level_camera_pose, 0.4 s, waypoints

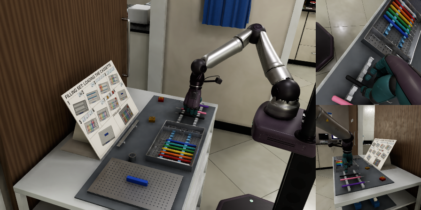R 224 737 1271, 13 92 38, -30 40 -87, 6, tips 15 32 124, 16 62 125, 7 43 74, -10 40 66, -21 39 60. Base. Camera 1646, 2 48 88, 100 -5 0
R556684568513592538470540413006t500500500i500500500m500500500r500500500l500500500 B500500500

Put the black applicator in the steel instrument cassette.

R552688571512591539470541414006r500500499
